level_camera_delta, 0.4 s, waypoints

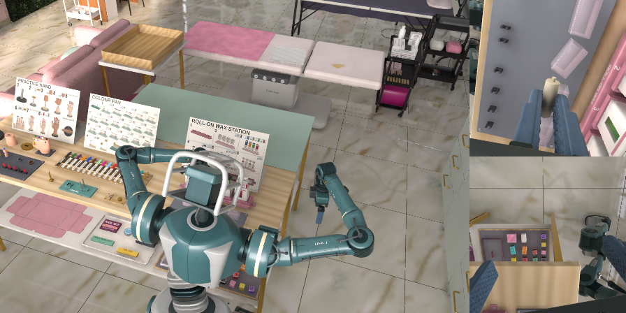R 379 1225 1174, 2 100 0, -9 0 -100, 110. L -95 1331 1365, 5 100 -2, 27 1 96, 13. Base. Camera 1466, 2 63 77, 100 -4 0

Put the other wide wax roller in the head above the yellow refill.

R500500500 L517444606498504490498 B500500500
